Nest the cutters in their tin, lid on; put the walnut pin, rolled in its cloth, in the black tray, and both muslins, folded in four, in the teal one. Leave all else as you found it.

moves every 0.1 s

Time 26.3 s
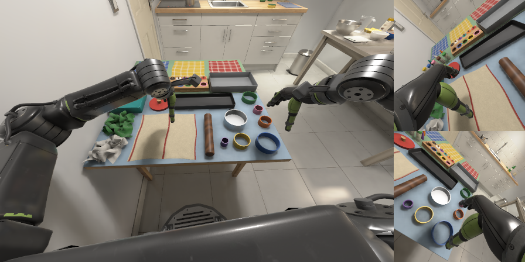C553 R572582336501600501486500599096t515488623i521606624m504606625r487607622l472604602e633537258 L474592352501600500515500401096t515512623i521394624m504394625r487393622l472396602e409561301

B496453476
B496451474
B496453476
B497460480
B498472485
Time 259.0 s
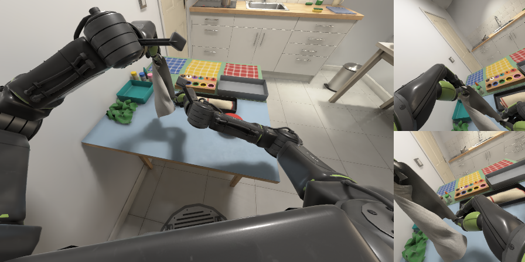C552 R479591363423547543549500587000t514546624i521552626m505544624r487547621l473549609e573596309 L469548363497582557505557418000t514458624i522447626m505450625r487453622l472451610e404552294

hold
Rt506537477
hold
hold
Ri497475487
hold
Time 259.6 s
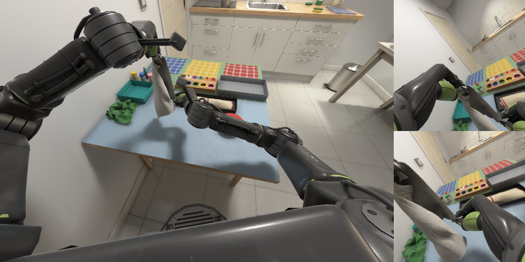C552 R479591363423547543549500587000t514547623i522553626m504544624r487547621l473549609e573596309 L469548363497582557505557418000t514458624i522447626m505450625r487453622l472451610e404552294

hold
hold
hold
hold
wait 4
L500499498
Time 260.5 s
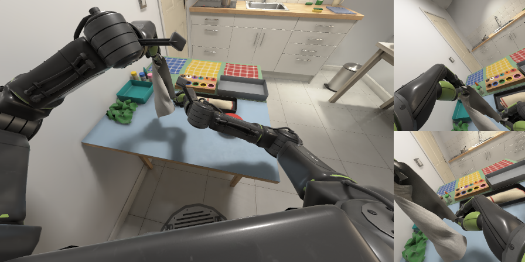C552 R479591363423547543549500587000t514547623i522553626m504544624r487547621l473549609e573596309 L469548363497582557505557418000t514458624i522447626m505450625r487453622l472451610e404552294

R502498498 L499499498
R503497496 L497499498499501500500
R504496496500500499500 L497498498498502499500
L498498498
hold
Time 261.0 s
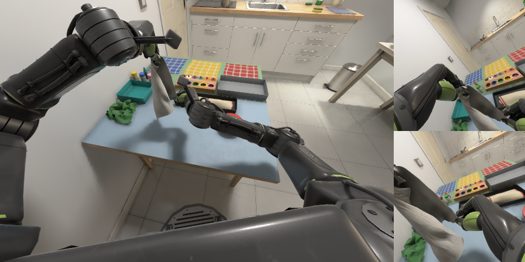C552 R480590363424548543549500587000t514547623i522553626m504544624r487547621l473549609e574596309 L468548363499583556504556417000t514458624i522447626m505450625r487453622l472451610e402552294

L500499499
hold
hold
R502497497500499499500 L498499498499501500500
R505495494 L495499497498503499500
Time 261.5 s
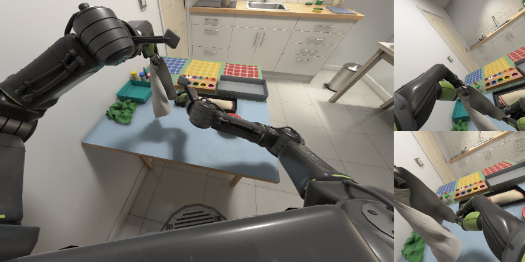C552 R480590362424548543549499587000t514547623i522553626m504544624r487547621l473549609e575595309 L467548363499583555504555417000t514458624i522447626m505450625r487453622l472451610e402552293

R507493493500499498500 L493499497497504498500
R508492492500498496500 L492500496497504499500
R508490492500498495500 L491500496497504499500
R508490492499498495500e507488505 L492500496497504498500
R507490493499498495500 L492501496496504498500
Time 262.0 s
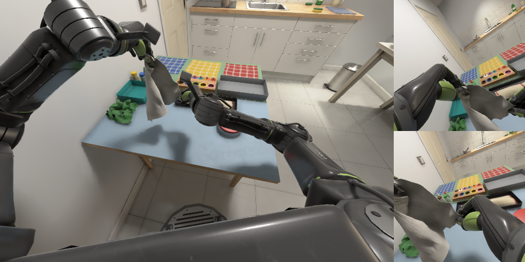C552 R485585358426555540545496589000t514547623i522553626m504544624r487547621l473549609e578592310 L463549361507587550498550413000t514458624i522447626m505450625r487453622l472451610e396554289

R507490493500497494500 L493501496496505498500
R507489493500497494500 L493501496497505498500
R507489492499497494500 L493501496497504498500e490499491
R506488493499497493500 L493502496496504498500e490499491
R506488493500496493500 L493502496496504498500e493503493
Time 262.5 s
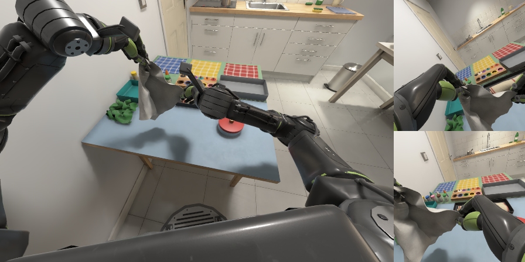C552 R488580355431563536540492591000t514548623i522553626m504545624r487547621l473549609e580585313 L459550359513589543493544411000t514458624i522447626m505449625r487453622l472451610e391554284

R505488493500496493500 L494502496496504498500e494504494
R505488493499497492500 L494503496497504498500e494501493
R505488492499497491500 L494503496497504498500e495503494
R505487493500496492500 L495502496497505498500e496503495
R504488493499495492500 L495504496496505499500e496503495
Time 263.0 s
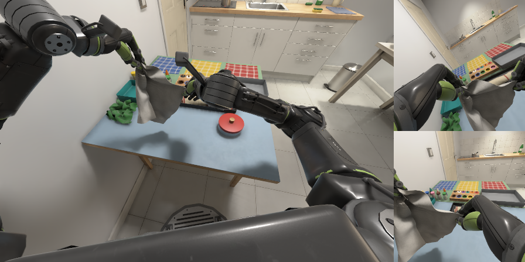C552 R487573350440574530531487594000t514548623i522553626m504545624r487547621l473549609e577576315 L451551357521591535486538409000t514458624i522447626m505449625r487453622l472451610e383554281

R504487493499496491500 L496503495496504498500e496502495
R504486493500496491500 L496503495497504498500e494502493
R503487493499495491500 L496505495497504498500
R503486493499495490500 L496503495497504498500
R503486493499496490500 L496504496496505498500
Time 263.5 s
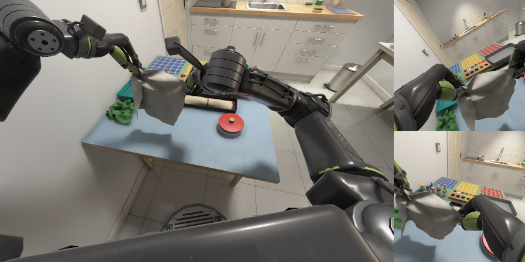C552 R494568347452584524520484597000t514549622i522554627m504545624r487547621l473549609e579568319 L453556354526593527480533408000t514458624i522447626m505449625r487453622l472451610e385557277

R502486494499496490500 L497505496496505498500
R502486494500495490500e497476504 L498504495497504498500
R501487494500495491500e500474503 L499504495497504499500
R501489495499496491500e499477503 L499504496497503499500
R501491495499497493500e498480502 L499503497498503499500e499502498
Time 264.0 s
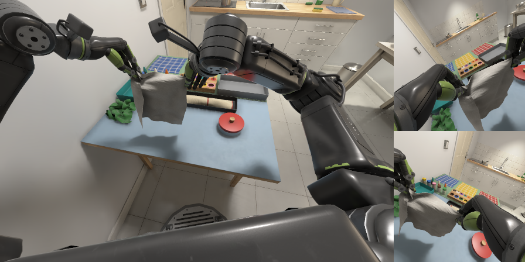C553 R496563343465591520512483598000t514550622i522554627m504545624r487547621l473549609e579557319 L454559352531593519474528408000t514458624i522447626m505449626r487453622l472451610e384560276

R501492496499498494500t506533479e499482500 L500502497498502499500e499498498
R501493498500498496500e501484500 L501500498499501500500e499499499
R501497498500498497500e503489499 L501502498499501500500
hold
L501499498
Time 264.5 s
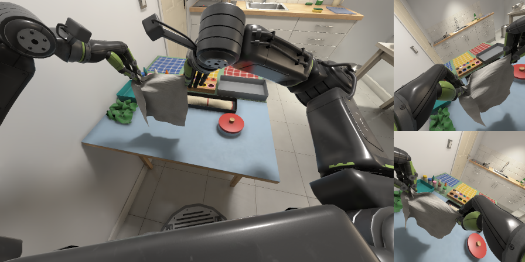C552 R490558343471594518506483598000t514550622i522554627m504545624r487547621l473549609e573547320 L448558352532593517472526408000t514458624i522447626m505449626r487453622l472451610e379558275

hold
hold
hold
hold
hold
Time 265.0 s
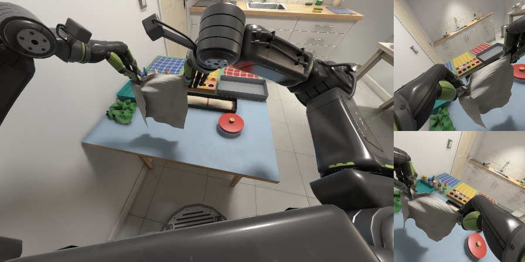C552 R490558343470594518506483598000t514550622i522554627m504545624r487547621l473549609e573547320 L448558351532593517472526408000t514458624i522447626m505449626r487453622l472451610e379558275

hold
R502499499 L502499499
hold
hold
hold
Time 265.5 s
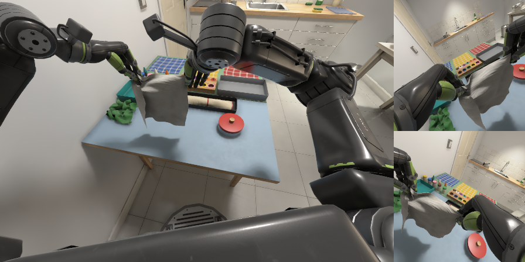C552 R490558343470594518506483598000t514550622i522554627m504545624r487547621l473549609e573547320 L448558351532593517472526408000t514458624i522447626m505449626r487453622l472451610e379558275

hold
hold
hold
R501499498 L500499499500501500500
R500500497e502494499 L500500498500503501500
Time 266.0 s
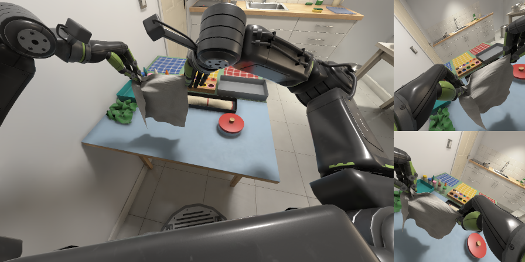C552 R490558342470594518506483598000t514550622i522554627m504545624r487547621l473549609e573547320 L448558351532593516471526408000t514458624i522447626m505449626r487453622l472451610e379558275

R500501496499500500500e503490498 L500500497501505501500
R501501496e503491498 L500500495501506501500
R501501495499500500500 L500501494501508501500
R500502494499500500500 L500502494501510502500
R499504493498500499500 L499504493501512502500
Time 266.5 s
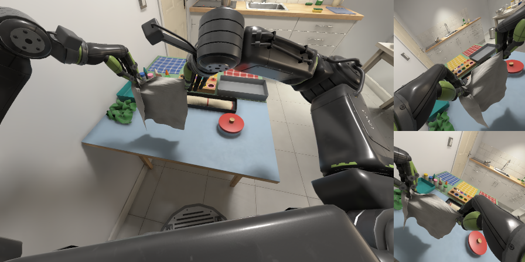C552 R494562341471594516506485599000t514550622i522554627m504545624r487547621l473549609e579546320 L452561349532594513457527414000t514458624i522447626m505449626r487453622l472451610e383561273

R499503493498500499500e499495500 L498503492502513502500
R499503492498500500500e502492499 L498503491502514503500
R500503492498501500500e501493499 L499503491502515503500
R500504492e499497500 L500504491502515502500
R499504492498500499500e498499501 L500504491501514502500
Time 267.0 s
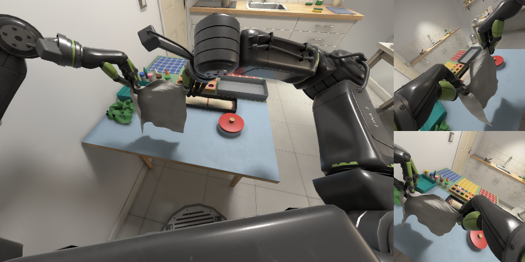C552 R489562336471595514507488599000t514550622i522554627m504545624r487547621l473549609e574541319 L446562344530595508434527430000t513458624i522447626m505449626r487453622l472451610e378561272

R499504492e497496500 L499503492501514503500
R499504492498500500500e498494499 L499504491502514503500
R500504491498500500500e500494499 L499504491502514503500
R500503491498500499500e500495500 L499503491502514503500
R500503492498500499500e498496500 L500503491502515502500
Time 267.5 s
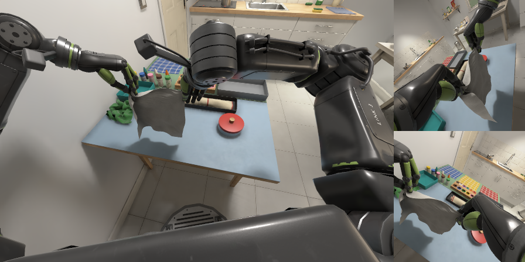C552 R488565332473596510506491599000t515551622i522555627m504545624r487547621l473549609e573538319 L445565340527596504417525451000t513458624i522448626m505448626r487453622l472451610e379563274

R499504492498500500500 L500504491501515502500
R499504492498500500500 L499504492501514503500t508460476
R500504492 L499503492502514503500
R500504492498500500500 L499503491502514503500
R499504492498500499500e498495500 L500503491502514503500
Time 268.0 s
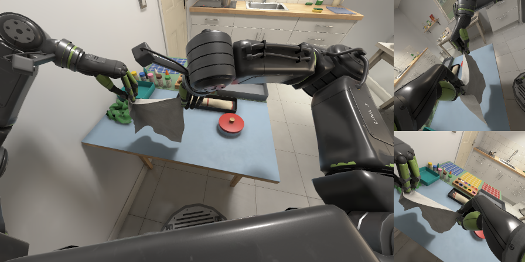C552 R487567328473596507506494600000t515551622i522555627m504545624r487547621l473549609e571539320 L444567336523597500406522473000t513458624i522448626m505448626r487453622l472451610e381564276

R499504492498500499500e499491499 L499504491502514503500
R499503492498500500500e499493499 L499504491502514503500
R500503492498500500500e498495499 L499504491501514503500
R500503492e497498500 L500503492501514502500
R500504493499500499500e497503502 L500503493502513502500
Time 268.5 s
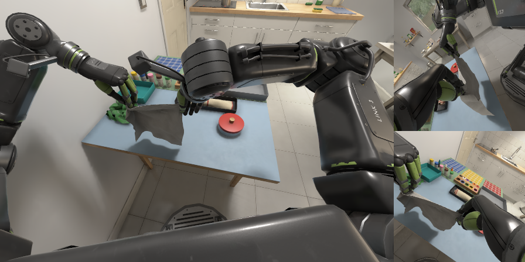C552 R487570324474596504506498600000t515551622i522555627m504544624r487547621l473549609e570535319 L443570331518598498402518500000t512457624i522448626m505448626r487453622l472451610e383564279

R500503494498500499500e497504502 L500502493502511502500
R500502495e498501501 L500501494501508502500
R500501496499500500500 L500501495500507502500
R501501496 L500501496500505502500
L500500497501503501500
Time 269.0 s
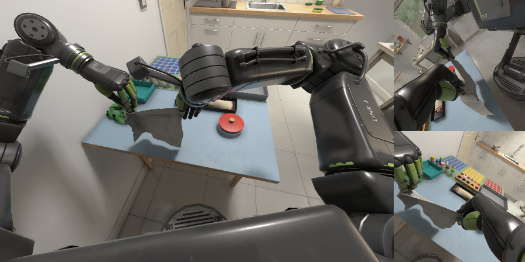C552 R486572322474597502506500600000t515551622i522555627m504544624r487547621l473549609e569536320 L442572329514599497402514516000t512457624i522448626m505448626r487453622l472451610e385564281

hold
hold
R501499499
hold
hold
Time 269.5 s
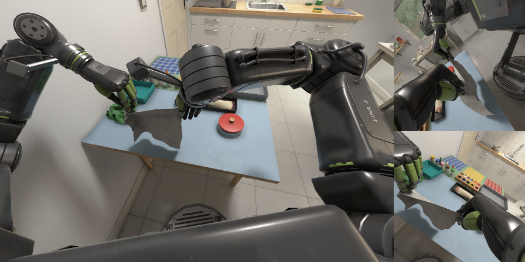C552 R486572322475597502506500600000t515551622i522555627m504544624r487547621l473549609e569536320 L442572329514599498402514517000t512457624i522448626m505448626r487453622l472451610e384564281

hold
hold
hold
hold
hold
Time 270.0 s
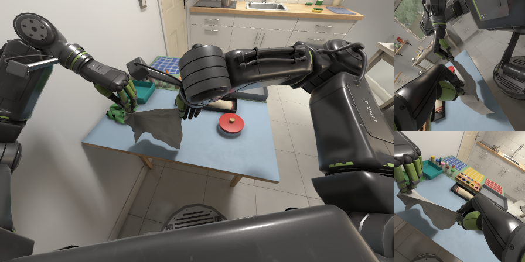C552 R486572322475597502506500600000t515551622i522555627m504544624r487547621l473549609e569536320 L442572329514599498402514517000t512457624i522448626m505448626r487453622l472451610e384564281

hold
R501500499 L501501500
R501502500 L501503500
R502505500 L501505500501500500500
R502507501 L502507501
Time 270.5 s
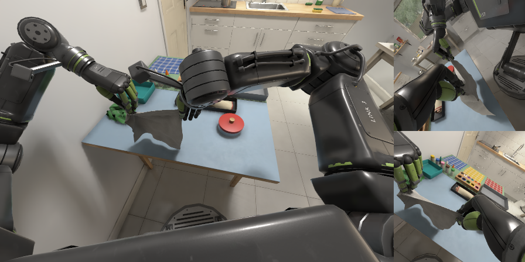C552 R486573322475597502506500600000t515551622i522555627m504544624r487547621l473549609e569537320 L442573329514599498402514517000t512457624i522448626m505448626r487453622l472451610e384565280

R502509502500501500500 L502509502502500500500
R502511503 L502511504
R502513504 L502512506502499499500
R503513506 L503514507503499499500
R503512508 L503513508503499500500
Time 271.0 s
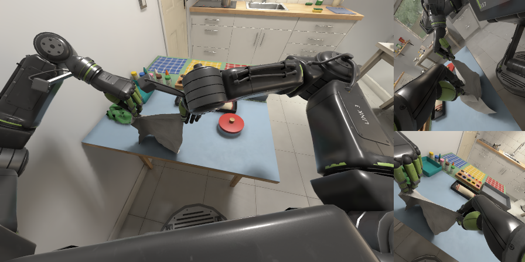C552 R487580325475597502507500600000t515551622i522555627m504544624r487547621l473549609e570542320 L443580332515599502402514516000t512457624i522448626m505448626r487453622l472451610e385569279

R503511510500501499500 L504511509503500500500
R504510512 L504509511503500500500
R504510513 L504509512503499500500
R504509514 L505509514503499500500
R504508515 L505509515503499499500e506500507
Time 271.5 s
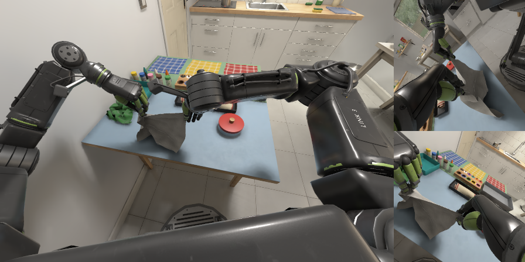C552 R488587333476597502508500600000t515551622i522555627m504544624r487547621l473549609e573546320 L445587340515599508402514516000t512457624i522448626m505448626r487453622l472451610e387571281

R505508516 L505508515503499499500
R504508515500501500500 L504507515
R504507515e504503499 L505507515503500500500
R504508514e504502499 L505508515503499500500e508503506
R504508514 L504508514503499500500
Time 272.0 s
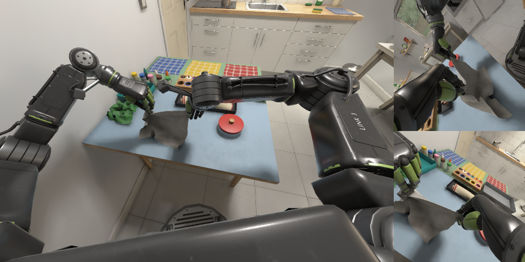C552 R490593342476597502508500600000t515551622i522555627m504544624r487547621l473549609e576549319 L447593349516598512402514515000t512457624i522448626m505448626r487453622l472451610e391572285

R504509513500501499500 L504509513503499500500
R503506514 L504505514504499499500
R503508514 L504509514503499499500
R504508515 L504509515503499500500
R504508515 L504508514503500500500
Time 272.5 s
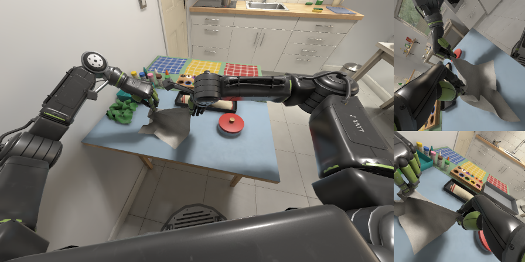C552 R492597350477597502509500600000t515551622i522555627m504544624r487547621l473549609e578552319 L449597358516597518402514514000t512457624i522448626m505448626r487453622l472451610e396573288

R504508514 L504507514503500500500
R504508513500501499500 L504508514503499499500
R504509513 L504508513503499499500
R503509513 L504509513503499500500
R503509514 L503509513503499500500
